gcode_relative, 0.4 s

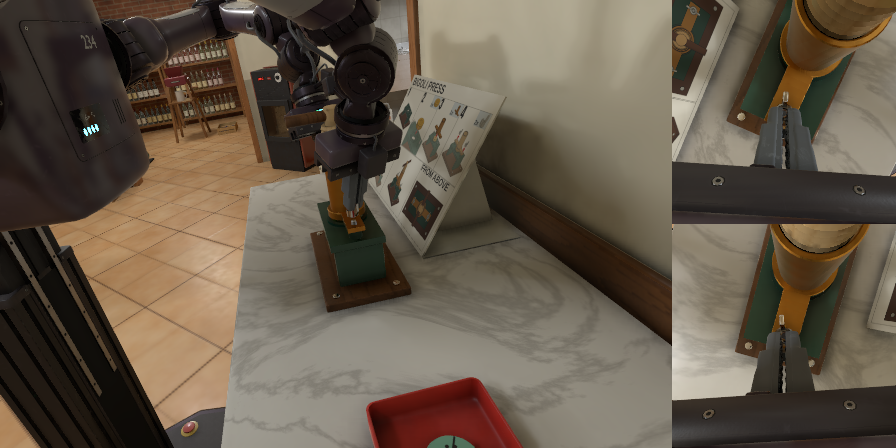R 463 -8 163, -17 34 -93, 89 46 0, 3. L 438 153 164, 17 -34 -93, -89 -45 0, 3. Base. Camera 452 -557 400, -3 90 -44, 99 -3 -15

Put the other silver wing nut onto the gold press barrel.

T1 G91 G1 X0.8 Y-1.1 Z-7.2 A0.0 B0.0 C0.0 S0.0
T2 G91 G1 X-0.9 Y1.6 Z-6.9 A0.0 B0.0 C0.0 S0.0
